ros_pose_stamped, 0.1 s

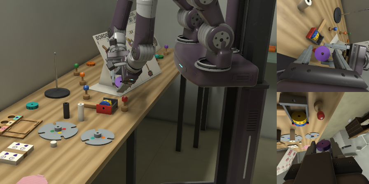R 386 46 142, -5 69 -72, -100 2 10, 49. L 391 70 148, 32 -63 -71, 5 -73 68, 68. Base. Camera 461 1453 643, -10 -93 -36, -100 9 2
right_pose: {position: {x: 0.3855, y: 0.0464, z: 0.1417}, orientation: {x: -0.635, y: 0.676, z: 0.292, w: 0.236}}
right_gripper: {position: 0.0492}
left_pose: {position: {x: 0.3908, y: 0.0700, z: 0.1484}, orientation: {x: 0.920, y: 0.082, z: 0.141, w: 0.356}}
left_gripper: {position: 0.0683}
base: {forward: 0.0000, left: 0.0000, turn_left: 0.000}

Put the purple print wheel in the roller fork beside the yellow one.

right_pose: {position: {x: 0.3858, y: 0.0461, z: 0.1414}, orientation: {x: -0.634, y: 0.676, z: 0.292, w: 0.236}}
right_gripper: {position: 0.0453}
left_pose: {position: {x: 0.3904, y: 0.0710, z: 0.1490}, orientation: {x: 0.920, y: 0.082, z: 0.141, w: 0.356}}
base: {forward: 0.0001, left: -0.0001, turn_left: 0.000}
